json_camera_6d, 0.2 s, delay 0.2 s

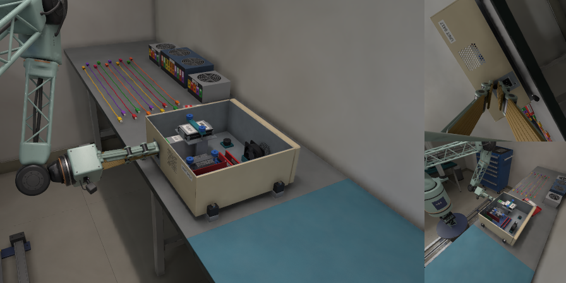R -195 26 1133, 87 -22 44, -34 38 86, 13. Base. Camera 1512, 5 -85 -52
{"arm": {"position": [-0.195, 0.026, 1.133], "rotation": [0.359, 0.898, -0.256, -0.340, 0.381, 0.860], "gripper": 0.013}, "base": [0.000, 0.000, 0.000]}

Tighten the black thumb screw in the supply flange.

{"arm": {"position": [-0.196, 0.025, 1.133], "rotation": [0.442, 0.743, -0.503, -0.217, 0.632, 0.744], "gripper": 0.028}, "base": [0.000, 0.000, 0.000]}
